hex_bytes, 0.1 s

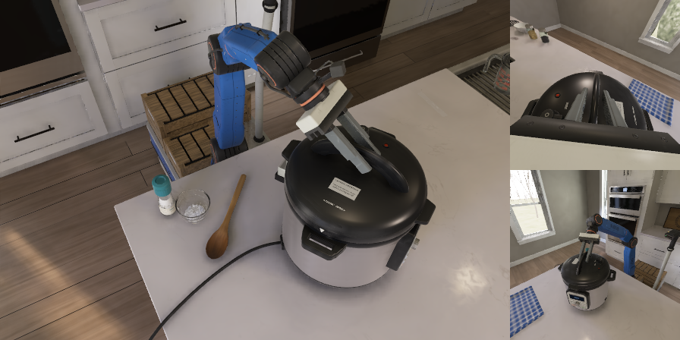R 235 705 594, 67 60 -44, -55 0 -84, 36. Camera 1056, 0 78 63, 100 0 0

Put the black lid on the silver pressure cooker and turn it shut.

7FB81281275F7FF87AFF5
